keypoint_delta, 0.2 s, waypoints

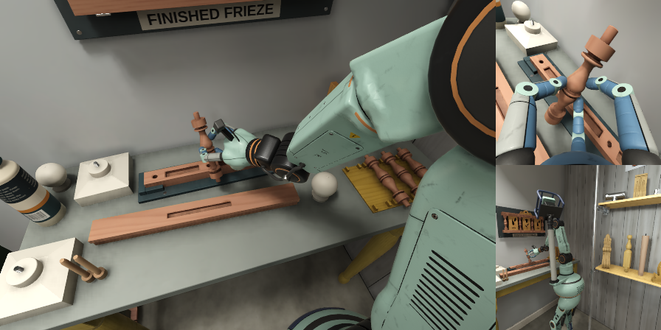R -94 424 437, -73 41 55, 65 13 75, 33, tips 0 -27 146, 18 11 146, -23 13 145. Base. Head -17 49. Camera 560, 0 75 66, 100 0 0

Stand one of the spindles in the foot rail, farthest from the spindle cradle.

R452513501497473509474467490t500511496i490489494m510492496 B500500500
